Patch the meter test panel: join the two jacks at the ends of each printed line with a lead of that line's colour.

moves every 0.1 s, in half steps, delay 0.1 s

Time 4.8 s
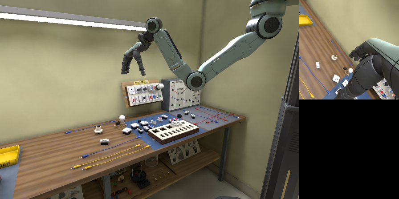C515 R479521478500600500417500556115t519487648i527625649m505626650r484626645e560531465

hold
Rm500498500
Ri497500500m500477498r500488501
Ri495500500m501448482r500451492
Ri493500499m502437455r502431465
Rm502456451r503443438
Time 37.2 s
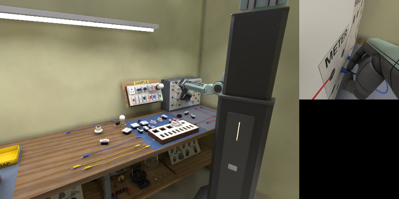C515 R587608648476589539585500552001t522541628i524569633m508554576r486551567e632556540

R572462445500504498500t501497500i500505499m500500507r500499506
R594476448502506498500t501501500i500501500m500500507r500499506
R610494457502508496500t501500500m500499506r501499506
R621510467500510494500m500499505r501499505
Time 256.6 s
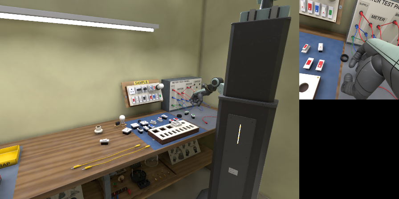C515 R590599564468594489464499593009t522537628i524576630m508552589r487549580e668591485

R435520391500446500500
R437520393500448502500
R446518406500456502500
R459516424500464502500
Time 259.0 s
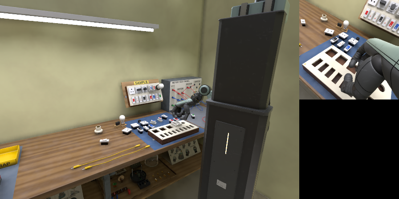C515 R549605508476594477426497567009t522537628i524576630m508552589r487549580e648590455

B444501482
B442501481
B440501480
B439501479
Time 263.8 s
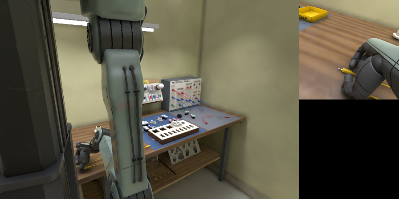C515 R410637427464591480446496584008t523537628i524576630m508552589r487549580e489589338

Rt500501501i500499500
Rt499504501i500495500
hold
Ri500495500
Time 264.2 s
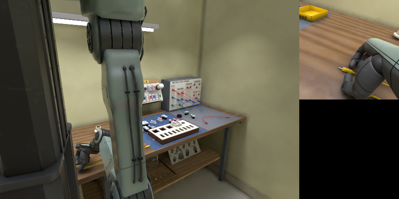C515 R410637427464591480446496584007t523538628i524575630m508552589r487549580e489589338

Ri500495500
Ri500495500
Rt499503500i500495500
Rt499500500i500499500
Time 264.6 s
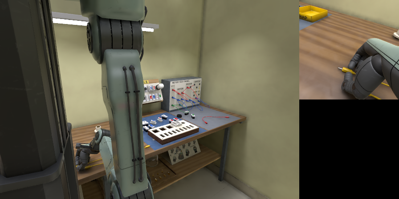C515 R410637427464591480446496584001t523540629i524569631m508552589r487549580e489589338

Rt500503498i501498498m500500498r500500498
Rt500506497i501495496m500499496r500500496
Ri501494496
Rt500507498i501494498m500500496r500500496
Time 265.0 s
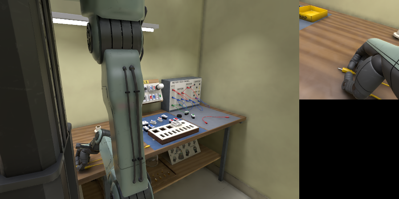C515 R410637427464591481446496584000t523541628i525567630m508552587r487549577e489589338

Ri501494498m500500496r500500497
Rm500500496r500500497
Rm500500496r500501497
R500498502m500500496r500501497
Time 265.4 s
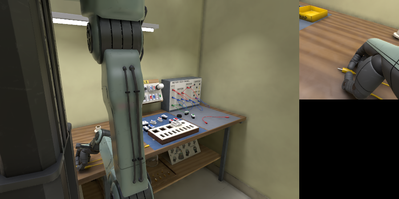C515 R410637427464591481446496584000t523542628i525567630m508552582r487549573e489589338

R508474506500500502500
R519444513502498504500t501506498i501495498m500501497r500501497
R531416525504496504500t501503499i501497499r500501497
R541400532506496506500t501504498i501496498m500501498
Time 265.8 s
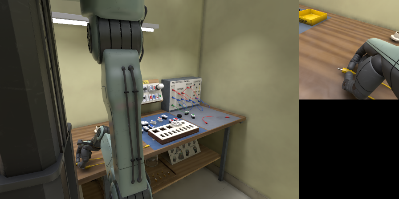C515 R412631428462591481446495584000t522542628i525567631m508552578r487550570e489589338

R548392538506496508500m500502499r500501499
R552392540504496510500t501505497i501494497
R554392544504494510500t501506497
R556396544504494508500
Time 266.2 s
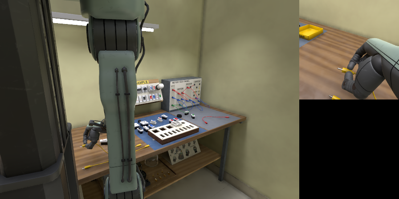C515 R422608436457589485444487582000t523542628i525567631m508554576r487551568e483590343

R560398545504496508500t501508497i501493496
R564398545502498510500
R568402547500498510500
R572406549500500510500
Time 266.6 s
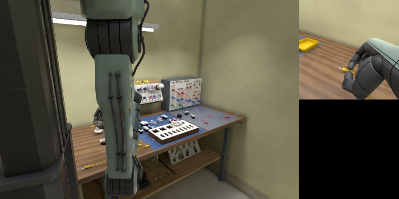C515 R435585445451586487443480580000t523542628i525567631m508554576r487551568e480591360

R578414551500504510500
R584420552499506512500
R590428552497508512500
R596432552497512512500
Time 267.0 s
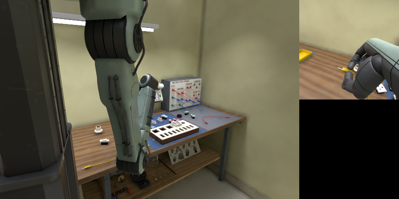C515 R452566456444582489447475581000t523542628i525567631m508554576r487551568e487588381

R594432552496516510500
R588426550498518510500
R574414547500522510500
R560402541502528508500
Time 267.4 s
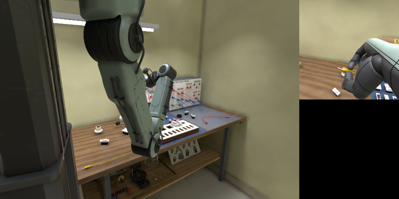C515 R472550467436576494459472587000t523542628i525567631m508554576r487551568e500582396

R540396534500542508500
R523396525496552510500
R507410514495554512500
R496432508497548512500
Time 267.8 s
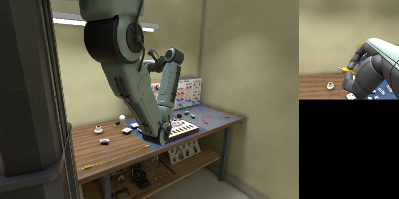C515 R482528476432572513488471595000t523542628i525567631m508554576r487551568e508574406

R494464504498528508500
hold
hold
Rt501505498i501494497
